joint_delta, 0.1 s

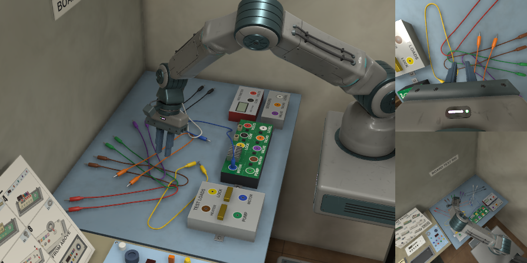R joints -31 54 -39 100 65 50 60, 601 77 104, 6 24 -97, 97 -25 0, 19. Torso joints 606. Base. Camera 215 1172 1008, 21 -78 -58, -96 -26 1

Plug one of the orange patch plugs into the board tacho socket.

R566524543457584525465500 T501 B500500500
